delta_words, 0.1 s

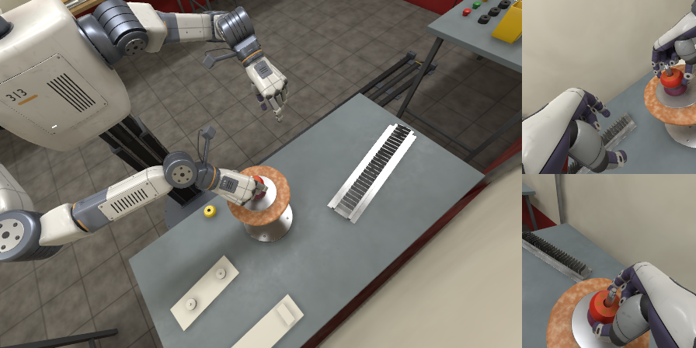R -109 603 290, 22 91 35, 88 -3 -48, 33, tips 15 14 124, 15 79 125, 6 44 66, -10 41 59, -22 41 53. L -46 507 466, 8 99 -12, -58 14 80, 39, tips 15 -10 124, 15 -83 125, 7 -44 74, -10 -41 66, -21 -39 60. Base. Camera 1634, -13 87 47, 99 15 0

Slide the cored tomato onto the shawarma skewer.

R down 6 tipaway 0 close 14t500506499i500495499m500500501r500500501l501500500 L right 0 close 1t500500500i500501500m500500500r500500500l500500499 B500500500
